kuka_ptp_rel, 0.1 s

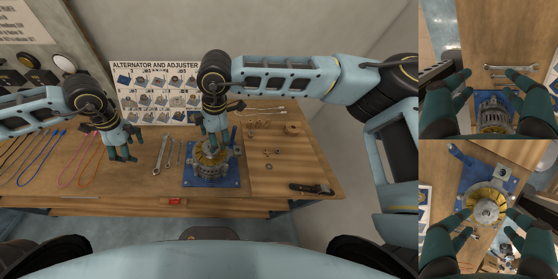R joints 101 21 -93 105 -80 89 62, 398 -11 200, 0 -1 -100, -93 -37 0, 57, tips 18 -37 131, 19 36 131, -19 36 131, -19 -36 131. L joints 108 73 -108 128 -86 86 54, 379 260 163, 0 0 -100, 100 0 0, 55, tips 19 35 132, 19 -36 131, -19 -35 131, -19 35 131. Torso joints 740. Base. Head 0 54. Camera 126 2 578, 58 0 -81, 0 -100 0

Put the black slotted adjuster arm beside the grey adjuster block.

R: PTP_REL {A1 0.27, A2 5.22, A3 -0.11, A4 4.52, A5 -0.06, A6 0.18, A7 1.12}
R: GRIP(57.1)
L: GRIP(54.6)
